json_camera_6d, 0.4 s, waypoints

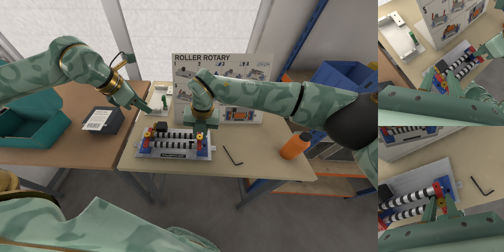R 41 36 505, 1 65 76, 99 11 -10, 22. L -151 -67 464, 41 35 84, 58 61 -54, 32. Base. Head 20 49. Camera 487, 0 -65 -76
{"right": {"position": [0.041, 0.036, 0.505], "rotation": [0.148, -0.756, 0.637, 0.989, 0.107, -0.102], "gripper": 0.022}, "left": {"position": [-0.151, -0.067, 0.464], "rotation": [0.701, -0.712, -0.047, 0.582, 0.609, -0.538], "gripper": 0.032}, "base": [0.000, 0.000, 0.000], "head": [0.355, 0.860]}

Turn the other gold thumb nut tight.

{"right": {"position": [0.042, 0.035, 0.505], "rotation": [0.156, -0.756, 0.636, 0.988, 0.108, -0.114], "gripper": 0.034}, "left": {"position": [-0.151, -0.067, 0.464], "rotation": [0.700, -0.713, -0.048, 0.584, 0.609, -0.537], "gripper": 0.032}, "base": [0.000, 0.000, 0.000], "head": [0.353, 0.859]}
